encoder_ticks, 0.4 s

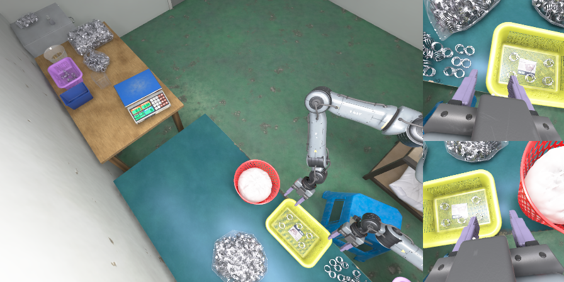R joints 62 77 -123 121 6 -42 92, 370 -350 189, 57 1 -82, 2 -100 0, 60. L joints 36 13 -100 96 11 -84 90, 361 -59 154, 58 1 -81, 2 -100 0, 60. Torso joints 571. Base. Camera 776 -441 1377, -24 -35 -91, -75 66 -5
2758,2920,646,3423,2121,1572,3098,60,2463,2192,910,3142,2171,1092,3072,60,571,0,0,2048

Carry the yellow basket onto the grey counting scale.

2554,2782,652,3243,2480,1633,2946,60,2552,2112,688,3035,2271,1110,3195,60,571,0,0,2048
